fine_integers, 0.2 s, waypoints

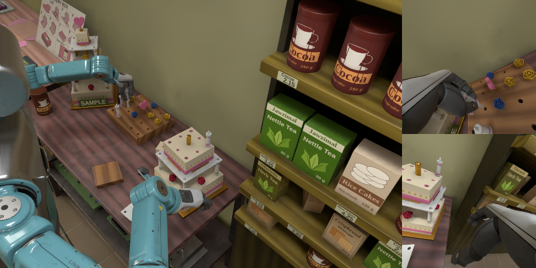R 490 -211 192, 3 26 -96, 98 -17 -1, 78, tips 15 0 124, 21 93 125, 4 93 125. L 524 437 129, 0 0 -100, -79 -61 0, 5, tips 15 -36 124, 24 -55 125, 6 -56 125. Base. Camera 247 -720 1007, 35 64 -68, 89 -46 3
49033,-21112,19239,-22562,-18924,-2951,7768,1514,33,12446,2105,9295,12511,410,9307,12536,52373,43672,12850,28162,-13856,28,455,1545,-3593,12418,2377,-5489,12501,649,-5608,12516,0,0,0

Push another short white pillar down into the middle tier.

49040,-21109,19252,-22560,-18926,-2953,7781,1544,26,12443,2127,9296,12506,417,9248,12535,52659,41070,16450,27596,-14951,26,0,1545,-4697,12017,2277,-4919,12289,546,-5012,12217,-3,-10,2
